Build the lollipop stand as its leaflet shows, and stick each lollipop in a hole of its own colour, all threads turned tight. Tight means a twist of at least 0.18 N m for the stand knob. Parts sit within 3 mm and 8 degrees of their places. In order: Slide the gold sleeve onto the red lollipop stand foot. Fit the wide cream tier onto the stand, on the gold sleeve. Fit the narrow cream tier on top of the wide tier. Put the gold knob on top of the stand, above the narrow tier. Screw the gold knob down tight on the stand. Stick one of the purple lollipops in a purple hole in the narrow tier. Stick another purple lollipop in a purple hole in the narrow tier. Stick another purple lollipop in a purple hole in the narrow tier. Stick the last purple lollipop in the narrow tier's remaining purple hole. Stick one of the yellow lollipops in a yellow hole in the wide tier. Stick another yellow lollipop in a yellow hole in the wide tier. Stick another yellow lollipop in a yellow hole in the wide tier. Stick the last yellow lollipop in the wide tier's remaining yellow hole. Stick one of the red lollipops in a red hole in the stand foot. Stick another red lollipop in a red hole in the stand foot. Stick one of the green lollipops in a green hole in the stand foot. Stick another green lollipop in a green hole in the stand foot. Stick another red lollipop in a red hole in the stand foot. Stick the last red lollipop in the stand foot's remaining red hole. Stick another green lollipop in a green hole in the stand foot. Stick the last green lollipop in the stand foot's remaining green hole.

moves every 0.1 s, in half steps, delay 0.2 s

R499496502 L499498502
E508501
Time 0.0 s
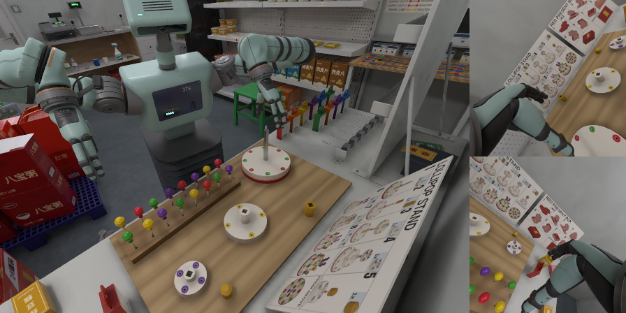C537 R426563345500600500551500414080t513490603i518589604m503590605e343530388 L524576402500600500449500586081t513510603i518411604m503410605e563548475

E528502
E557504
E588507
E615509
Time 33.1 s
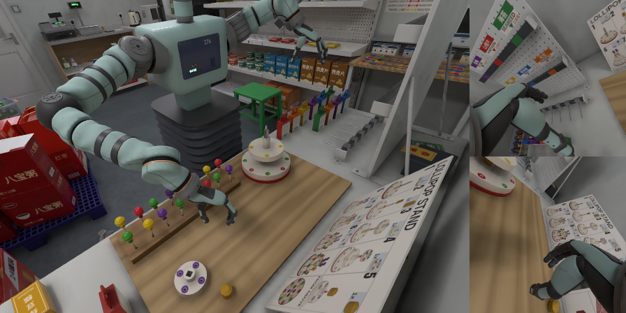C537 R480615335500599489600499495044t513511604i518568606m503567606e397549375 L563551454500600500404500528081t513510603i518411604m503410605e574500528

R444528419502510501500
R453526433502508501500
R465520451
R482510474499502502500
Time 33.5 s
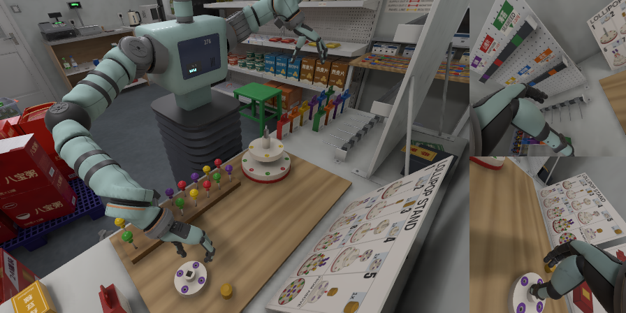C537 R469621320500600492599500489044t513511604i518568606m503567606e400555376 L563551454500600500404500528081t513510603i518411604m503410605e574500528

hold
hold
hold
hold
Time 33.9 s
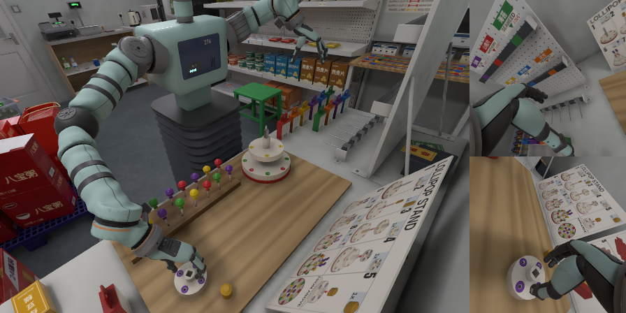C537 R467623316499600492599500488044t513511604i518568606m503567606e402557376 L563551454500600500404500528081t513510603i518411604m503410605e574500528

hold
R501494503
R503494504
hold
hold
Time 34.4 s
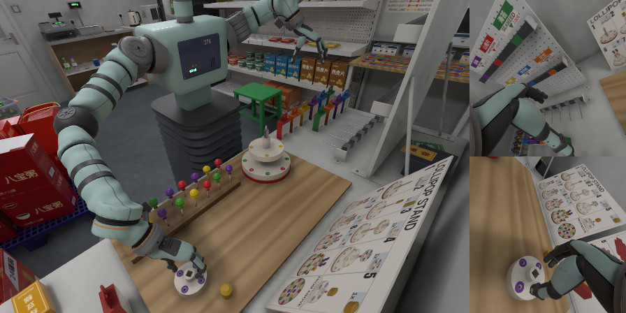C537 R467623316499600492599500488044t513511604i518568606m503567606e402557375 L563551454500600500404500528081t513510603i518411604m503410605e574500528

hold
R501504503t500506500i500495500m500494500
R500514504498500499500
R498518504i500495500
R498518504t500504500i500494500m500494500
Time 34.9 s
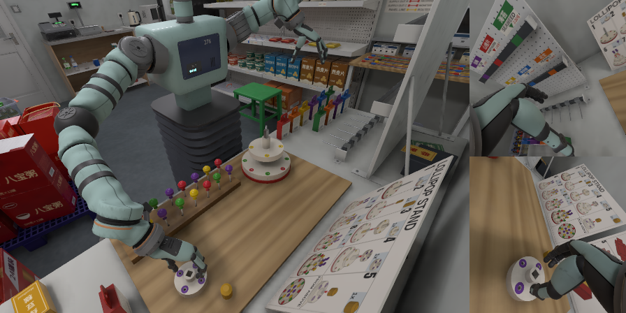C537 R467624316499600492599500488039t513513605i518565606m503565606e402558376 L563551454500600500404500528081t513510603i518411604m503410605e574500528

R500514504t500504500i500494500m500494500
R499508502t500504500i500494500m500494500
Rt500504500i500494500m500494500
Rt499504500i500493500m500494500
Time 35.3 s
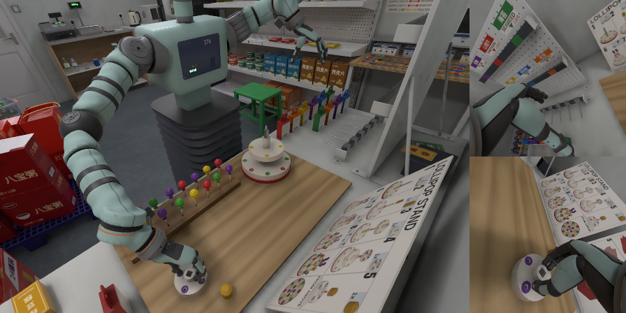C537 R467629316499600491599500488026t513519605i518558606m503557606e404561376 L563551454500600500404500528081t513510603i518411604m503410605e574500528

Rt499505500i500498500m500494500
Rt500500499i500499499m500494499
Rt501511497i500491497m500497498
R500494504t502521494i499485495m501494497
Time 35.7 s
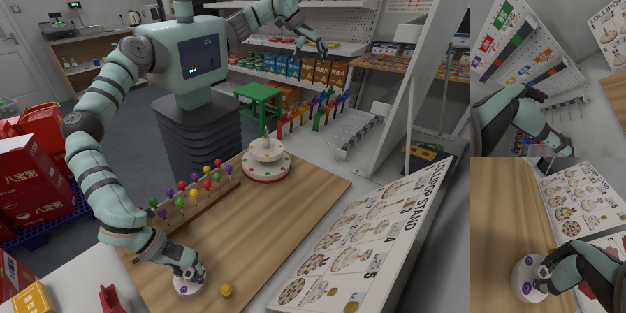C537 R467629316499600491599500488021t513520605i518555606m503552606e404561376 L563551454500600500404500528081t513510603i518411604m503410605e574500528

R504484509t502522493i499485495
R510470519500502500500t502521494i499487496
R522456542500504500500i499486495m500494497
R534446567500506500500t502523492i499484494m500493496
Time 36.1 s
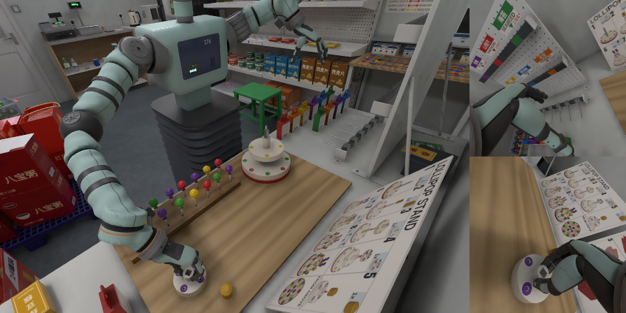C537 R468627317499600491599500487018t513521604i518553605m504551605e401558376 L563551454500600500404500528081t513510603i518411604m503410605e574500528

R541442580500508500500t502526491i499483493m500492496e473440494
R547442585501510498500t503527490i500481493
R547442588503510499500
R547442588503510499500i499482493
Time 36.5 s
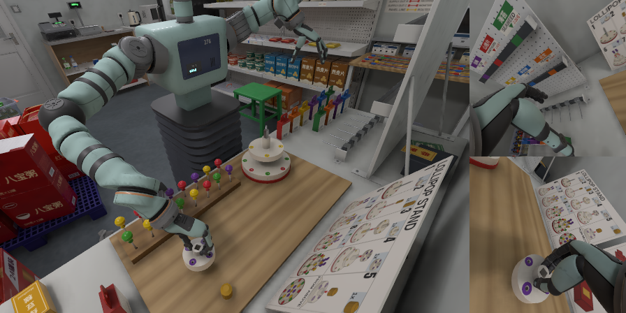C537 R476616332498599490598500482018t513521604i517553605m503551605e395546375 L563551454500600500404500528081t513510603i518411604m503410605e574500528

R547444585502512501500
R547444585500512500500
R547444588501512498500
R547446588503514499500
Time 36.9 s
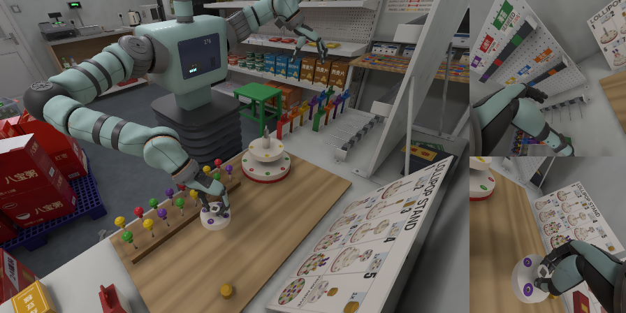C537 R487603353497600490596500472017t512522604i518554606m503551605e396540374 L563551454500600500404500528081t513510603i518411604m503410605e574500528

R547448588502514501500
R547450588502512501500
R547450588500512500500
R547452588500514500500
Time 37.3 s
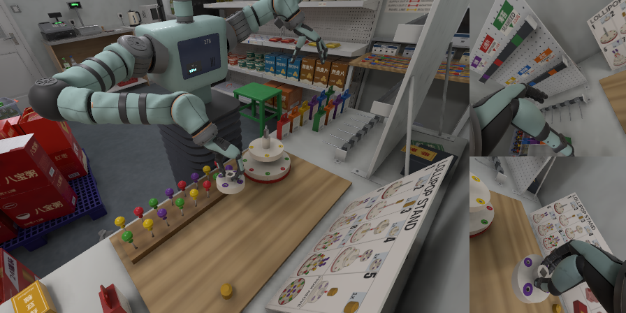C537 R498592372497600491593500462017t512522604i518554606m503551605e405539372 L563551454500600500404500528081t513510603i518411604m503410605e574500528

R548456591503512499500
R547458592503512499500
R549462593500512500500
R551470594500510500500
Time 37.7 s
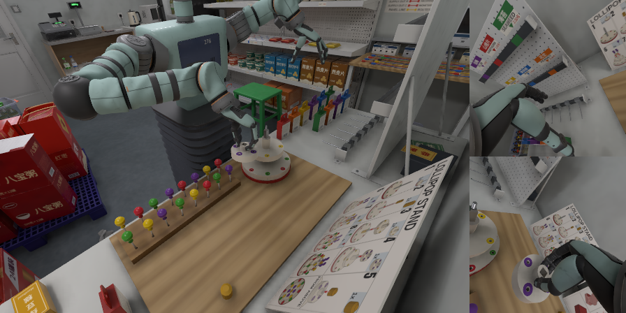C537 R507583389496600492589500455017t512522604i518554606m503551605e424537370 L563551454500600500404500528081t513510603i518411604m503410605e574500528

R551482594500510500500
R547494592500508500500
R539504579500506500500
R528508557500504500500
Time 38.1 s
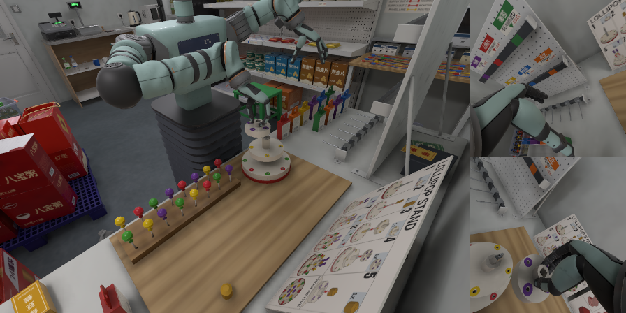C537 R519578409495600492585500448017t512522604i518554606m503551605e449533375 L563551454500600500404500528081t513510603i518411604m503410605e574500528

R513504530501502498500
hold
hold
hold
